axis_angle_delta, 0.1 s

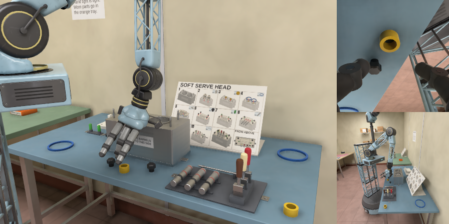R 342 98 86, -35 10 -93, -56 -82 12, 66, tips 0 -46 175, 30 125 157, 0 43 178, -30 125 157. Base. Camera 147 -847 486, 36 90 -26, 93 -38 -3

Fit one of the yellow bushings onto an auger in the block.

position: 0.0 0.0 0.1; rotation: 0.20 -0.96 -0.17 0.4; gripper: 6.6; thumb: 0.0 0.0 0.0; index: 0.0 0.0 0.0; middle: 0.0 0.1 0.0; ring: 0.0 0.0 0.0
base: 0.0 0.0 0.0
